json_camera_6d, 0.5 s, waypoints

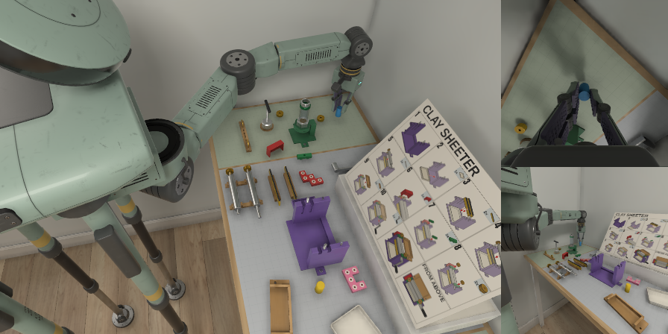R 311 -210 1198, 1 62 79, 76 51 -41, 18. Base. Camera 877, -1 -62 -79
{"arm": {"position": [0.311, -0.210, 1.198], "rotation": [0.654, -0.598, 0.463, 0.756, 0.512, -0.407], "gripper": 0.018}, "base": [0.000, 0.000, 0.000]}

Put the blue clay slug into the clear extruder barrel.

{"arm": {"position": [0.272, -0.259, 1.100], "rotation": [0.653, -0.600, 0.463, 0.757, 0.511, -0.407], "gripper": 0.016}, "base": [0.000, 0.000, 0.000]}
